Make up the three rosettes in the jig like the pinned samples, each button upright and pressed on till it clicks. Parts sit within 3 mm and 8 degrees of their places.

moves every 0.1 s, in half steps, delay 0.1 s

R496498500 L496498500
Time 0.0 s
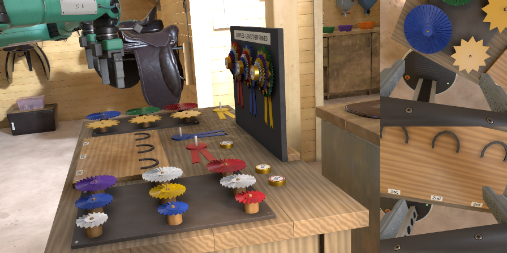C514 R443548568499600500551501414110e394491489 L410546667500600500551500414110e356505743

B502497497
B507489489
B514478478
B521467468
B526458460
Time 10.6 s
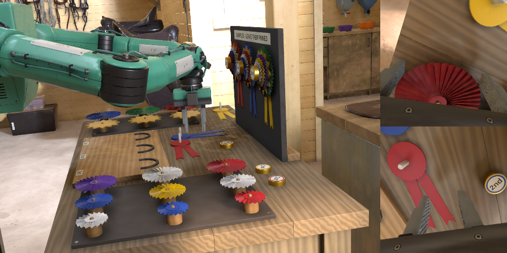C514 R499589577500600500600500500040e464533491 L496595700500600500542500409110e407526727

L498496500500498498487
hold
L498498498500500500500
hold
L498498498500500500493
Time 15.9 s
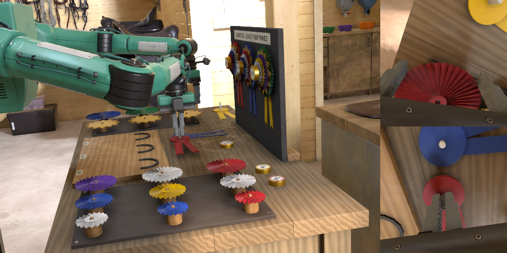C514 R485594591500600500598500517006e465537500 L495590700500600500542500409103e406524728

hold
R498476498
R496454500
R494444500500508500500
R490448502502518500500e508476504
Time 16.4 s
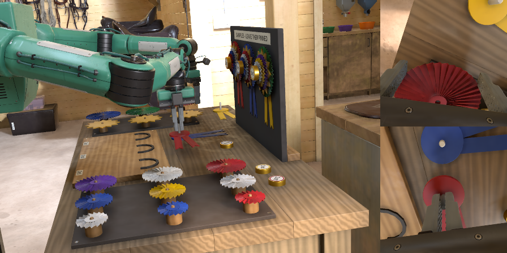C514 R485587591500600500599500516006e466534500 L495590700500600500542500409103e406524728

R482464508502526500500
R476480512500532500500
R470490514500536500500
R468494514500536500500
R468496514500536500500
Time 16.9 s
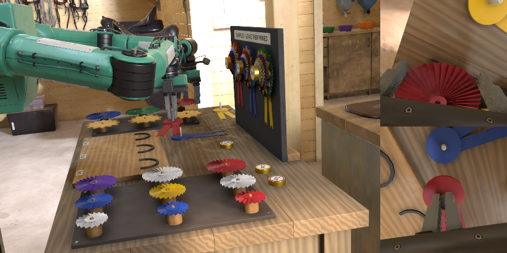C514 R480580594500600500600500491006e467532501 L495590700500600500543500409103e406524728

R468496514500536500500
R468498514500536500500
R468500514502536500500
R470500512502536500500
R470498512500534500500
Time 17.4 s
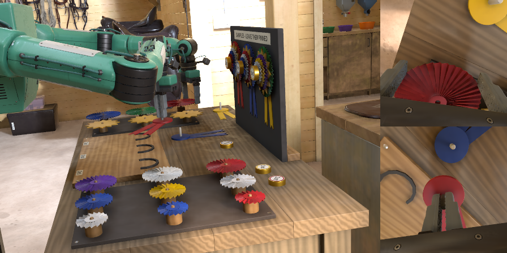C514 R471580598500600500589500454006e467536506 L495590700500600500543500409103e406524728

R468498514500534500500
R468500514500536500500e500508518
R468498514500536500500e500508518
R468498514500536500500e500512520
R468500514502536500500e500512518
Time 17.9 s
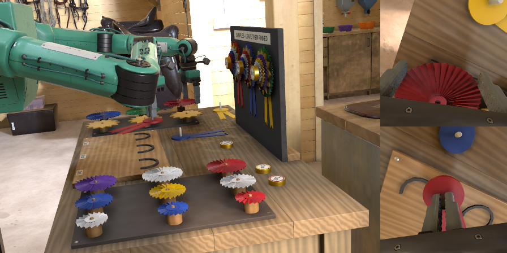C514 R463580602500600500568499427006e467539511 L495590700500600500543500409103e406524728

R470500514502536500500e504494516
R468502514500536500500e506486518
R470504512500536500500e504494518
R472510512502536500500
R474516510502536500500
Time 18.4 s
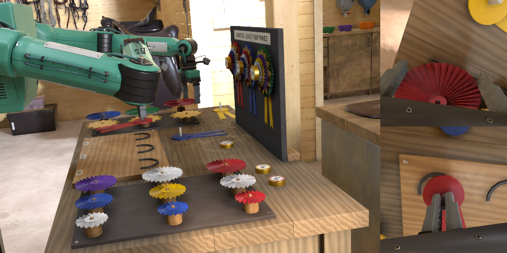C514 R455581606500600500542499409006e468538515 L495590700500600500543500409103e406524728

R480526506500534500500
R488532502500530500500
R494536500500518500500
R498534500
R498522498
